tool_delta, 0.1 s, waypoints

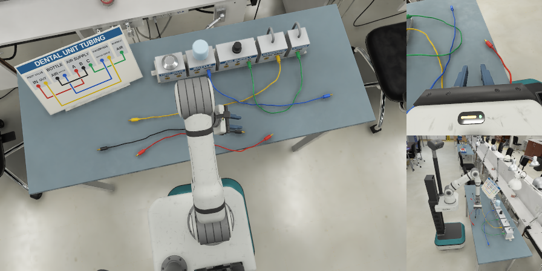R 143 1299 342, 78 63 6, 7 0 -100, 30. Base. Camera 1367, 0 98 22, 100 0 0

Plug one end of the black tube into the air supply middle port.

R486523497491500506500
